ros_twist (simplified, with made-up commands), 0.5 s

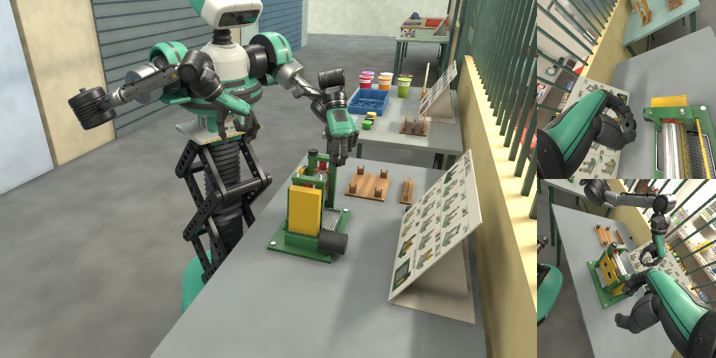R 415 -224 332, -1 0 -100, 35 94 -1, 42, tips 15 18 124, 24 76 126, 6 76 125, -10 41 66, -21 39 59. L 564 -3 261, 0 1 -100, -88 47 0, 21, tips 15 -28 124, 23 -62 125, 6 -65 125, -10 -43 56, -22 -42 51. Base. Camera 1243 -782 706, -70 56 -44, 63 78 -1

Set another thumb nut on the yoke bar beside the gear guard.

right_twist: {linear: {x: 0.000, y: 0.000, z: 0.000}, angular: {x: 0.00, y: 0.00, z: 0.00}}
right_gripper: {position: 0.043}
right_thumb: {thumb_x: 0.000, thumb_y: 0.000, thumb_z: 0.000}
right_index: {index_x: 0.000, index_y: 0.000, index_z: 0.000}
right_middle: {middle_x: 0.000, middle_y: 0.000, middle_z: 0.000}
right_ring: {ring_x: 0.000, ring_y: 0.000, ring_z: 0.000}
right_little: {little_x: 0.000, little_y: 0.000, little_z: 0.000}
left_twist: {linear: {x: -0.012, y: -0.084, z: -0.004}, angular: {x: 0.00, y: 0.00, z: -0.07}}
left_gripper: {position: 0.006}
left_thumb: {thumb_x: 0.000, thumb_y: 0.000, thumb_z: 0.000}
left_index: {index_x: 0.000, index_y: 0.000, index_z: 0.000}
left_middle: {middle_x: 0.000, middle_y: 0.000, middle_z: 0.000}
left_ring: {ring_x: 0.000, ring_y: 0.000, ring_z: 0.000}
left_little: {little_x: 0.000, little_y: 0.000, little_z: 0.000}
cmd_vel: {linear: {x: 0.000, y: 0.000}, angular: {z: 0.000}}
